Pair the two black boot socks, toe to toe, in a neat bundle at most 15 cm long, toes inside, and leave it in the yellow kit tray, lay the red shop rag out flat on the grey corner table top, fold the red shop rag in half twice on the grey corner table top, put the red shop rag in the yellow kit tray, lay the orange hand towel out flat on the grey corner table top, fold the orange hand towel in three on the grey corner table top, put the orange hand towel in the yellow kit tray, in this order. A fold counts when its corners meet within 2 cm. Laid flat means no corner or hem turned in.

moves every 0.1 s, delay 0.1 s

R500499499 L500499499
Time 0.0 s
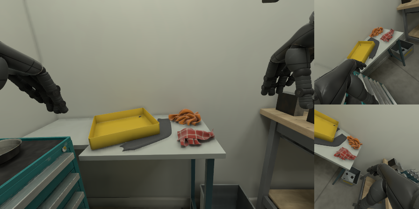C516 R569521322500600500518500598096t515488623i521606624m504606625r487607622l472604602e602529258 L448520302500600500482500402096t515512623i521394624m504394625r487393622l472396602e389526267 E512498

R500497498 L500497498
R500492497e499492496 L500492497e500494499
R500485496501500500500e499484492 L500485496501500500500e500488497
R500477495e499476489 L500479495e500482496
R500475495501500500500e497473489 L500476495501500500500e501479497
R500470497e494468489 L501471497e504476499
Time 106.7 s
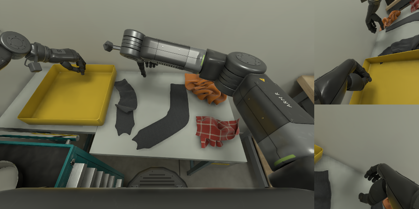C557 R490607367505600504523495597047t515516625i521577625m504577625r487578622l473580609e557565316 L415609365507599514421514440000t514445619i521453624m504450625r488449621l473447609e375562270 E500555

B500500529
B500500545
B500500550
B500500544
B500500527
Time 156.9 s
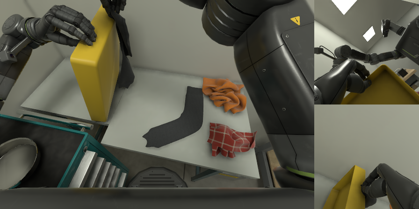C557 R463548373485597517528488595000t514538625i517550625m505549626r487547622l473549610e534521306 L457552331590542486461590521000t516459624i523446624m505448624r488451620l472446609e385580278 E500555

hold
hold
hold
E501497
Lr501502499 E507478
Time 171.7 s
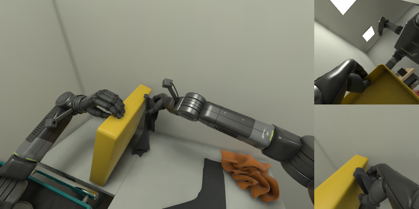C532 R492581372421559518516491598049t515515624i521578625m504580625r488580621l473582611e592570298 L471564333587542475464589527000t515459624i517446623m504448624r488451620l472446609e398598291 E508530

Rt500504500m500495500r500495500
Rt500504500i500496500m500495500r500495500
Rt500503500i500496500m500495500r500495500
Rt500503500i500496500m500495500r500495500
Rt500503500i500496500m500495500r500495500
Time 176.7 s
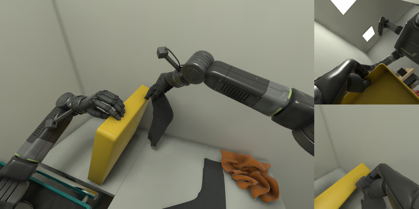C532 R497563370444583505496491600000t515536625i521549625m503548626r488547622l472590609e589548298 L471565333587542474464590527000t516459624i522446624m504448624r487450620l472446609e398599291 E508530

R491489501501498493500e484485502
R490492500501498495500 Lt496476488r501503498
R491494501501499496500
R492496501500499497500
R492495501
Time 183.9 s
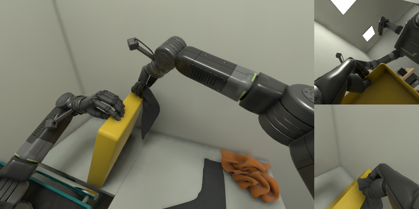C532 R483559373454589504491491599000t515536625i521549625m503548626r488547622l472590609e570540302 L471565333587542475464590527000t516459624i523446624m504448624r488451620l472446609e398599290 E508530

hold
hold
hold
hold
Li497514493
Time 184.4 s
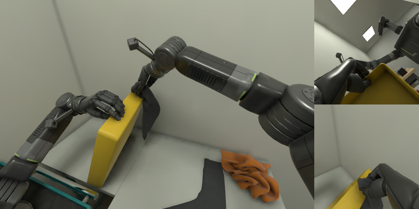C532 R483559373454589504491491599000t515536625i521549625m503548626r488547622l472590609e570540302 L471565333587542475464590527000t516459624i523446624m504448624r488451620l472446609e398599290 E508530

hold
hold
hold
hold
hold
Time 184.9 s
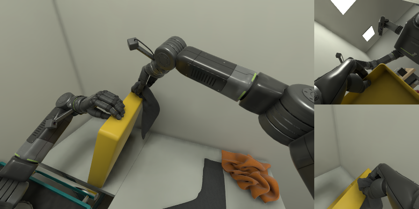C532 R483559373454589504491491599000t515536625i521549625m503548626r488547622l472590609e570540302 L471565333587542474464590527000t515459624i519446624m504448624r488451620l472446609e398599291 E508530

hold
hold
hold
hold
Lt498476488i501515493
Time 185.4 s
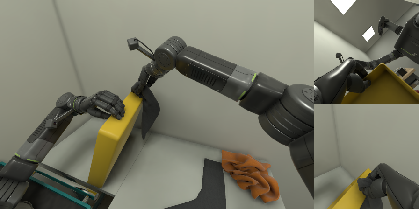C532 R483559373454589504491491599000t515536625i521549625m503548626r488547622l472590609e570540302 L471565333587542474464590527000t515459624i519446624m504448624r488451620l472446609e398599291 E508530

hold
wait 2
R503498498
R505498498500501499500
R509497497500502497500
R512497497500503496500
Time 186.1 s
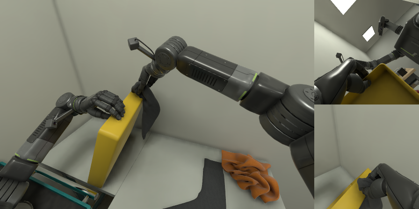C532 R483559373454589504491491599000t515536625i521549625m503548626r488547622l472590609e571540302 L471565333587542475464590527000t515459624i520446624m504448624r488451620l472446609e398599291 E508530

R514497497500503496500e506491496
R514497497500503496500
R514498497500503495500
R514499496500504495500
R513501497500504495500
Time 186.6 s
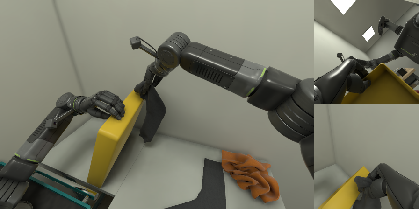C532 R489558372461592506495491600000t515536625i521549625m503548626r488547622l472590609e573537300 L471565333587542474464590527000t515459624i520446624m504448624r488451620l472446609e398599290 E508530

R513502497499505496500
R512503496499504496500
R512503496499505495500 Lt499476489i500514493r500501499
R511503496500505495500
R511502497500505495500
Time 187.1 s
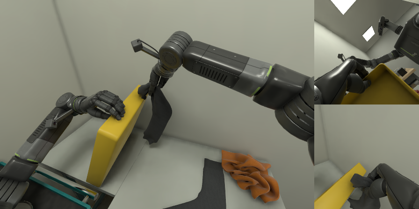C532 R495560371468595508502492600000t515536625i521549625m503548626r488547622l472590609e575535299 L471565333587542474464590527000t515459624i521446624m504448624r488451620l472446609e398599290 E508530

R511503497499504496500 Lt498475489i497513494
R511503497499504496500
R509502497499503497500
R506501497500503498500
R504500498 Li501515493r500501500
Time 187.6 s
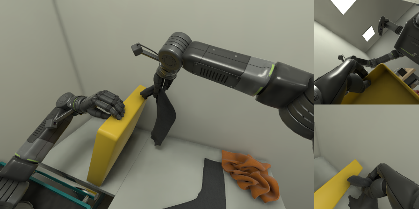C532 R500562371475597509508493599000t515536625i521549625m503548626r488547622l472590609e576533299 L471565333587542474464590527000t515459624i519446624m504448624r488450620l472446609e398599291 E508530

hold
hold
Li498513494
hold
hold
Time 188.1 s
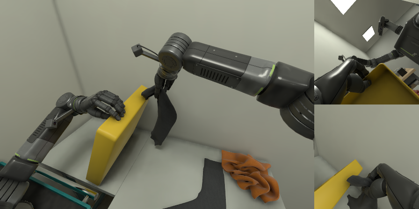C532 R501562371476597509510493599000t515536625i521549625m503548626r488547622l472590609e576533299 L471565333587542474464590527000t516459624i522446624m504448624r488450620l472446609e398599291 E508530

hold
Li500514494
hold
hold
hold
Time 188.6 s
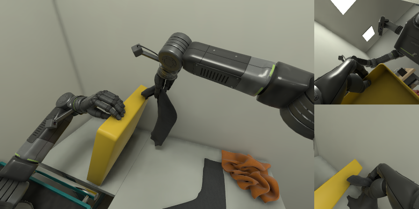C532 R501562371476597509510493599000t515536625i521549625m503548626r488547622l472590609e576533299 L471565333587542474464590527000t515459624i520446624m504448624r488450620l472446609e398599291 E508530

hold
hold
hold
hold
hold
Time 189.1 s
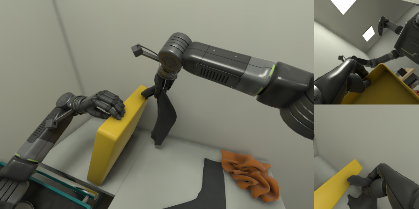C532 R501562371476597509510493599000t515536625i521549625m503548626r488547622l472590609e576533299 L471565333587542474464590527000t515459624i520446624m504448624r488450620l472446609e398599291 E508530

hold
hold
R503500498500499500500 L503499498500499502500
R506502497 L506501497499497504500e501504499
R510506496501498500500 L511504496499494508500e500505497
R513510496502497501500 L515506495499492511500e496502495
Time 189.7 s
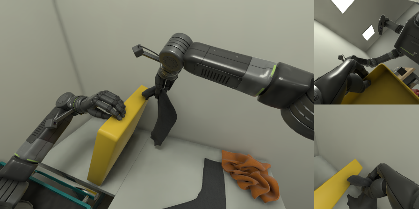C532 R501563370476597509509493599000t515536625i521549625m503548626r488547622l472590609e577534298 L472565333586544475462589526000t515459624i520446624m504448624r488450620l472446609e398599290 E508530

R516512495502496501500 L518508495499491514500
R516514495502496501500 L518510495499491515500
R515517496502497501500e520510496 L518514496500492516500i500513494r500504498
R514521496501498501500e519511496 L516516496502494517500
R513524497500499501500e516512497 L516519497504497518500
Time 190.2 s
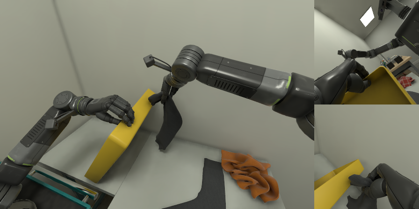C532 R508570369474596511504490599000t515536625i521549625m503548626r488547622l472590609e588539297 L480572332576564486439577518000t515459624i521447623m504447625r487447621l472446609e394596289 E508530

R512526497500499501500e514514498 L516522496505500519500t500475488i499510495
R510529497 L515525497506501519500
R508530498500500501500 L511526498506501519500
R503532500500500501500 L507528500506500519500
R499533501 L503530500506500518500
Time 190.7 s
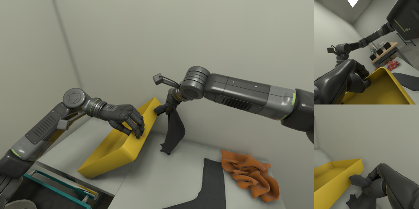C532 R512582368473596511503490599000t515536625i521549625m503548626r488547622l472590609e592545296 L485583331555583491420556523000t515459624i522447623m504447625r487447621l472446609e396592293 E508530

R497534502 L500532501506500517500
R496533501e496514504 L499530501505501516500
R497525501e496510503 L500523501504500513500
R498516500 L500515500503500509500t501475489m501508496r501506497
R500508500 L500507499502500505500
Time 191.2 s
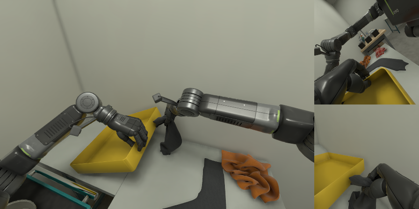C532 R511599369473596511503490599000t515536625i521549625m503548626r488547622l472590609e592553298 L485599332530595498408529527000t515460624i522447623m504447625r487447621l472446609e397590295 E508530

hold
hold
Lt501475488i498509496m500507496
hold
hold
L501498499500499500500
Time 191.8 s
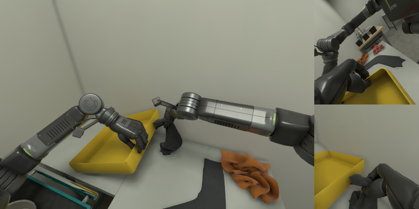C532 R511601370473596511503490599000t515536625i521549625m503548626r488547622l472590609e591554298 L484600332527596499408526528000t515460624i520447623m505447625r486448621l472446609e398590295 E508530

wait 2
R499502499 L500502499501500502500
R498507499 L499507499501500504500
R495515500 L497514500502500506500t501475489r502507497
R493521501 L495520501503500508500
R491525501500500499500 L493524501503500510500
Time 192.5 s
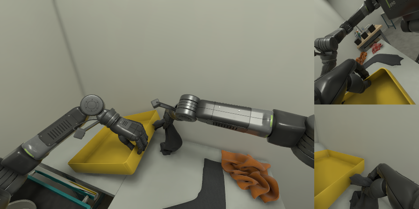C532 R509604370473596511503490599000t515536625i521549625m503548626r488547622l472590609e590557299 L483604333522598501406521529000t515460624i520447623m505447625r487448621l472446609e397590295 E508530

R491526501 L492526501503500511500
R491527502 L492526502504500511500e499498501
R491527502e487513505 L493526502504500511500
R491525502 L494523502504500510500
R493521502501500499500 L494521501503500509500
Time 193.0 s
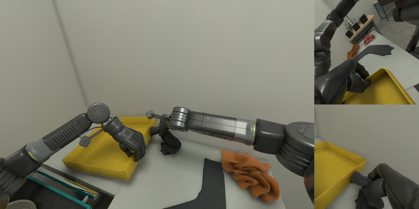C532 R504617371474596511503490599000t515536625i521549625m503548626r488547622l472590609e584563301 L479617334505600506405503530000t515460624i520447623m505447625r487448621l472446609e397590295 E508530

R494519501 L495519501503500508500
R495517501 L496517501502499507500
R495517502 L497515502502499506500
R495516502 L497515501502499506500t502475489i500509497r501507496
R495516502 L497515501502500506500
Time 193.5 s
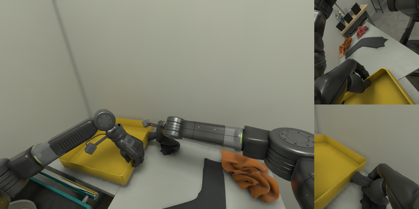C532 R501626373475596511502489599000t515536625i521549625m503548626r488547622l472590609e581568302 L476626335494599509405491530000t515460624i520447623m505447625r487448621l472446609e398591295 E508530

R495514501 L497514501502500505500
R496511501 L497510501502500504500
R498507500 L498506500502499503500
hold
L501500499
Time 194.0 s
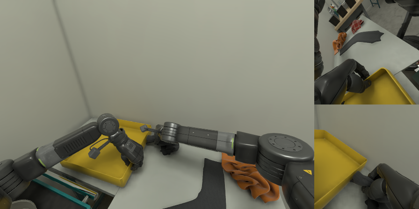C532 R499633374475596511502489599000t515536625i521549625m503548626r488547622l472590609e577573302 L474632336486598511406483530000t515460624i521447624m505447625r487448621l472446609e399592295 E508530

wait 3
R502499499
R503499498
R504499498 L501499499
R504499498 L501500499
R503500498 L500502499501500501500
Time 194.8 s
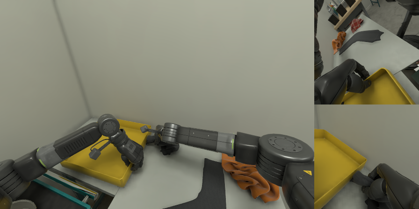C532 R500633374475596511502489599000t515536625i521549625m503548626r488547622l472590609e578573302 L474632336486598512406483529000t515460624i521447624m505447625r487448621l472446609e399592295 E508530

R502501498 L500504499501500502500
L500506499
R501501499 L500506499501499502500
R501501499 L500504499
R501501499 L500504499501500502500i500508497r502507496
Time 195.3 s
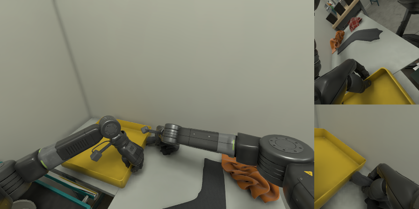C532 R500634374475596511502489599000t515536625i521549625m503548626r488547622l472590609e578573302 L474635336484598512406481530000t515460624i521447624m505447624r487448620l472446609e400593296 E508530

Re499497501
hold
hold
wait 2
E500501
E495516
